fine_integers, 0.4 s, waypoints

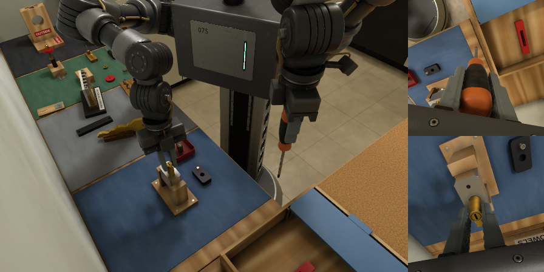R 517 25 1049, 10 14 -98, -82 57 0, 16. L 470 302 1250, 0 0 -100, 89 46 0, 29. Base. Camera 920 370 1689, -60 -35 -72, -46 89 -4
51688,2493,104861,-13885,26416,1200,1585,46988,30241,125016,16338,26806,48,2896,0,0,0

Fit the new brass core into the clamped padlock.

51579,2349,104793,-13887,26415,1197,0,46979,30237,125042,16339,26807,53,17,-5,0,1
